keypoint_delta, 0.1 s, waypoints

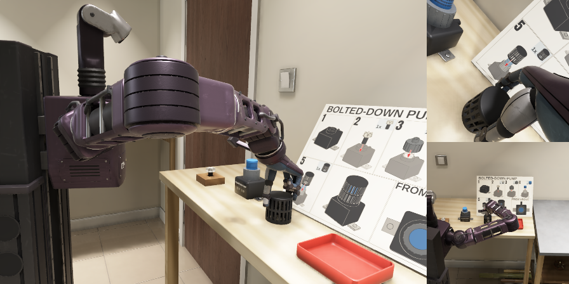R 158 228 635, 0 100 0, 81 0 58, 72, tips 13 -3 105, 20 82 106, 5 82 105, -8 34 52, -18 33 47. Base. Camera 1128, 0 16 99, 100 -3 0

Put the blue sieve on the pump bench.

R499475502516501513484501488t500511500i500490500m500488500r500500503l501500503 B501500500
